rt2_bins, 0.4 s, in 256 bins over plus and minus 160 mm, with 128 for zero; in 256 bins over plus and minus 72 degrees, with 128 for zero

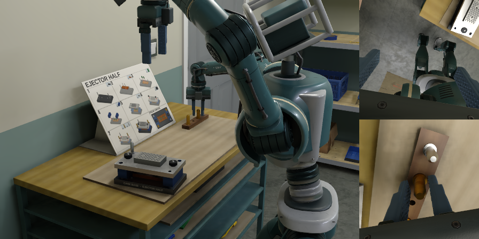R 438 -621 51, 0 0 -100, -97 -25 0, 28. L 347 231 496, 0 0 -100, 0 -100 0, 110. Base. Camera -13 1266 713, 26 -91 -34, -96 -27 0

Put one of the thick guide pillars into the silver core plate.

0 128 128 128 128 128 128 255 128 128 128 128 128 128 0 128 128 128
